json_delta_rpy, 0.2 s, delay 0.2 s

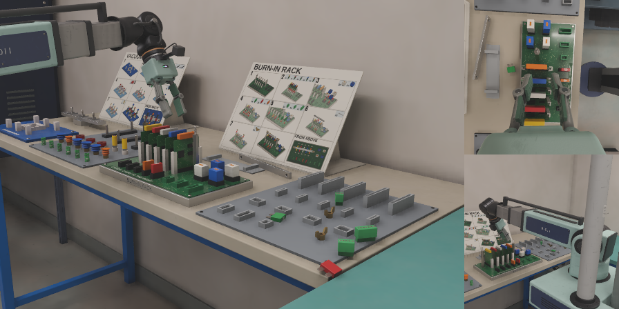R 646 -27 169, 0 -49 -87, -100 -8 4, 35. Base. Camera -149 -1077 390, 67 70 -25, 73 -69 0

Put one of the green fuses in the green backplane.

{"arm": {"position": {"x": 32.3, "y": -7.7, "z": -21.7}, "rotation": {"roll": 8.3, "pitch": 0.3, "yaw": 2.0}, "grip": 0.40}}
